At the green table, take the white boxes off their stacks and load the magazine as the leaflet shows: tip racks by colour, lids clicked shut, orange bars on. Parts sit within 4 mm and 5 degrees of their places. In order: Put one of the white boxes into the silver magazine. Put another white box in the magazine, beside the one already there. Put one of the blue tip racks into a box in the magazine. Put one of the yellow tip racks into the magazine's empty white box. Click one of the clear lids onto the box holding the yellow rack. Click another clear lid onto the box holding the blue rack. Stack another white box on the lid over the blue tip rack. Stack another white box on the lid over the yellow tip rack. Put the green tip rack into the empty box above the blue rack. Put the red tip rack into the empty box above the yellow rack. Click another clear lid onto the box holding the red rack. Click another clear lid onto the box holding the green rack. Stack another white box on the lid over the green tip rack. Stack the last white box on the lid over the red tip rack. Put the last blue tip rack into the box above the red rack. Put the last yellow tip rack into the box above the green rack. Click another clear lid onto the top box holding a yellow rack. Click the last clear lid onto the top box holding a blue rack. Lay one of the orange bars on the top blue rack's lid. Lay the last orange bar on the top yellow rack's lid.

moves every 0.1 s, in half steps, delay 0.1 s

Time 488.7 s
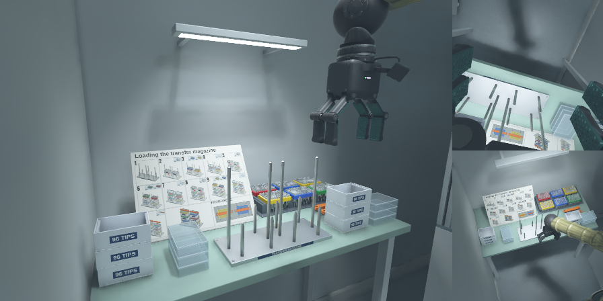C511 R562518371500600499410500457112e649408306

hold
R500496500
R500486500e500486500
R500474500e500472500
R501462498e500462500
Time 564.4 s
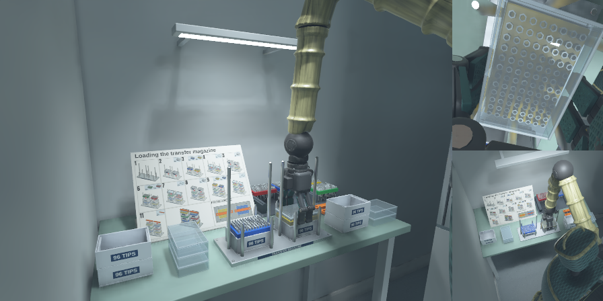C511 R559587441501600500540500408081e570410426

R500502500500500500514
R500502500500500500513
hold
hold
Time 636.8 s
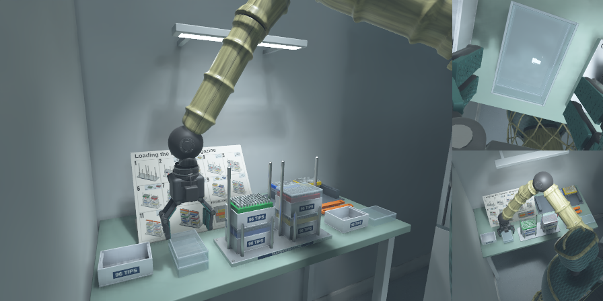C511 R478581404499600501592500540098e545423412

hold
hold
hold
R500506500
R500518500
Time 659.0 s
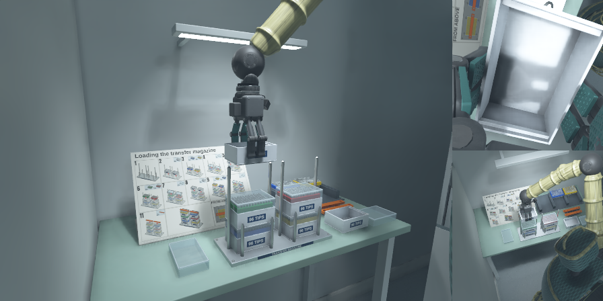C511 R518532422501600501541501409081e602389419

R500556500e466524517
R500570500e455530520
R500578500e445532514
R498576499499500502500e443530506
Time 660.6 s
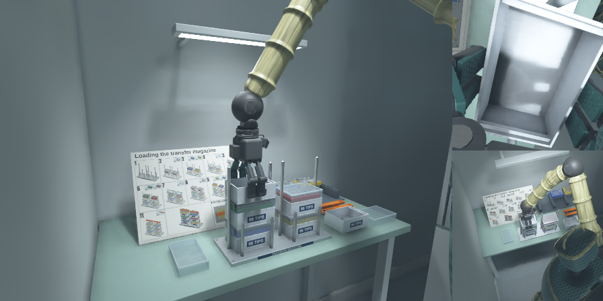C511 R518559423501600501540500409093e583400424

R501480498
R500460500500500500505
R500436500
R519426507
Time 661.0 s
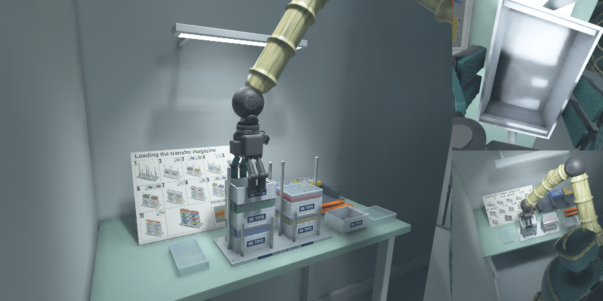C511 R518553423501600501540500409098e590396423

R551432516
R579450528e606476510
R595474536
R600494539
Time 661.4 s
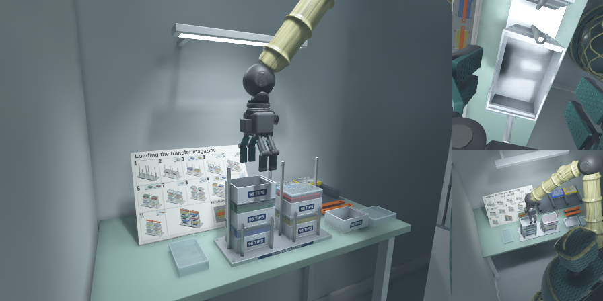C511 R528540426501600501541501409098e605391423

R600504539
R600510536
R600516536e581506513
R601522537e577510516
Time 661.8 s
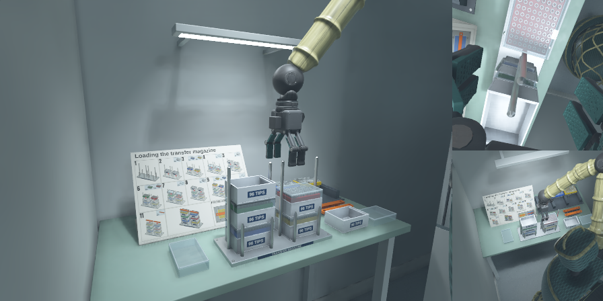C511 R552541435500600501540500409098e630390426

R600528539e568510510
R599532538
R596536534
R594540533
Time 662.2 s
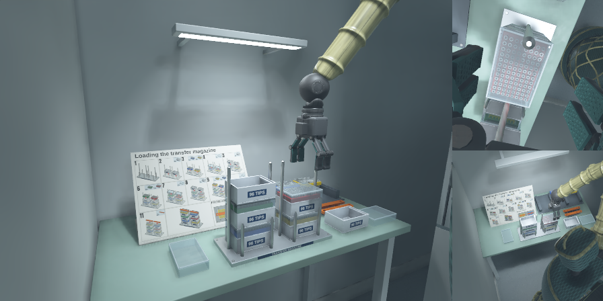C511 R574547444500600500540500409098e645393428

R593548535e542520516
R589554534501500498500
R585560532
R579568531
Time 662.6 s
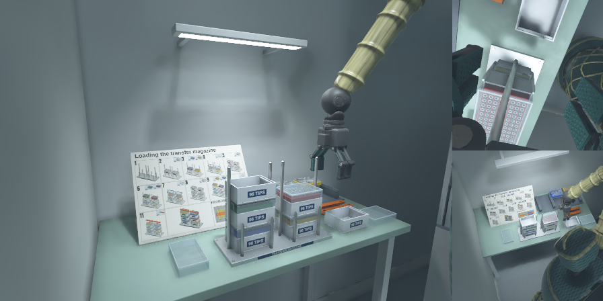C511 R593558451500600500541500409098e654398433

R571578526e486536538
R554582518
R536582514
R518568509
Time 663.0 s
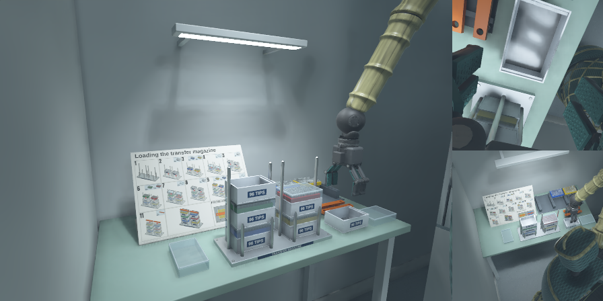C511 R607574456500600500541500409098e647407442

R506546501
R501522498e468514514
R501508498e491506507
Re497502501
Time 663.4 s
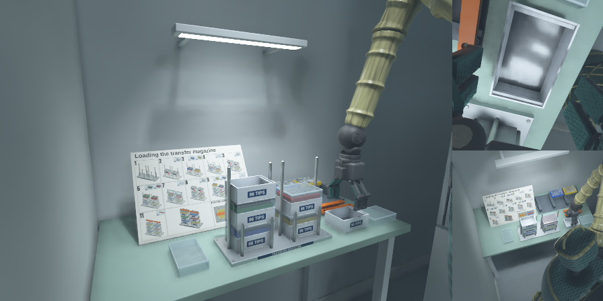C511 R608583457501600501540500409098e640410446

hold
hold
hold
hold
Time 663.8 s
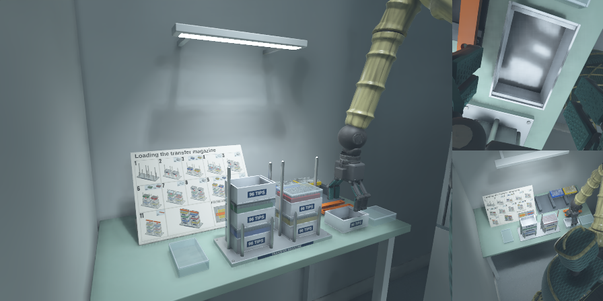C511 R608584457501600501541500409098e639410446

R501498498
hold
hold
R498506499
